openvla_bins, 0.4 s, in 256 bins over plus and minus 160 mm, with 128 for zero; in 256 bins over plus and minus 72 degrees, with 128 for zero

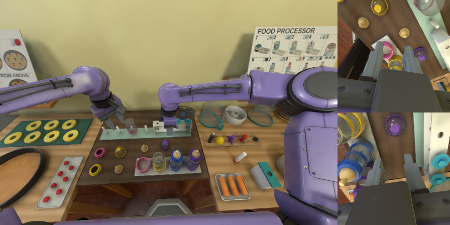R 3 80 542, 0 68 73, -5 -73 68, 36. L -224 47 486, 0 67 74, 67 -55 49, 34. Base. Camera 641, 0 -68 -74

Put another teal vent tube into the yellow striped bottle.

156 90 177 128 127 129 97 128 128 128 128 128 128 93 128 128 128
